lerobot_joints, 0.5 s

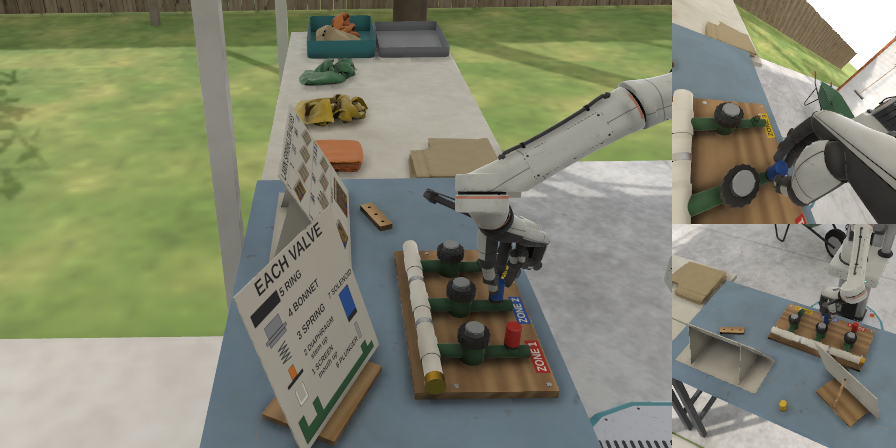R joints -14 36 80 -59 118 112, 594 43 945, 1 -1 -100, -69 -72 0, 18, tips 16 47 176, 34 85 178, 9 88 178, -14 57 85, -30 57 77. Torso joints 503. Base. Camera 887 1140 1723, 2 -86 -51, -100 -2 -1
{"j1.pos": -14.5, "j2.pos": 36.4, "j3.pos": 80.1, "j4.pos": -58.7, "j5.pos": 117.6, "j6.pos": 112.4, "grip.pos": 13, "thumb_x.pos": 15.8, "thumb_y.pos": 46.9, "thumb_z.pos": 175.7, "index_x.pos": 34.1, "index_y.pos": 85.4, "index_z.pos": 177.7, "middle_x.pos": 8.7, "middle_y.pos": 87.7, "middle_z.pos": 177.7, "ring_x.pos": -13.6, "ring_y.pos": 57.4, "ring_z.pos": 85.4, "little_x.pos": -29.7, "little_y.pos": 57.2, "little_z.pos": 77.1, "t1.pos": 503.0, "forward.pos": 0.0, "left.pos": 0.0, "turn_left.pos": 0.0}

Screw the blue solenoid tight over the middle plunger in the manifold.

{"j1.pos": -12.6, "j2.pos": 38.9, "j3.pos": 75.9, "j4.pos": -57.4, "j5.pos": 123.5, "j6.pos": 115.3, "grip.pos": 2, "thumb_x.pos": 17.5, "thumb_y.pos": 53.1, "thumb_z.pos": 173.8, "index_x.pos": 33.8, "index_y.pos": 81.7, "index_z.pos": 176.7, "middle_x.pos": 9.5, "middle_y.pos": 84.4, "middle_z.pos": 176.2, "ring_x.pos": -14.6, "ring_y.pos": 58.8, "ring_z.pos": 80.1, "little_x.pos": -30.1, "little_y.pos": 58.6, "little_z.pos": 73.0, "t1.pos": 503.0, "forward.pos": 0.0, "left.pos": 0.3, "turn_left.pos": 0.0}
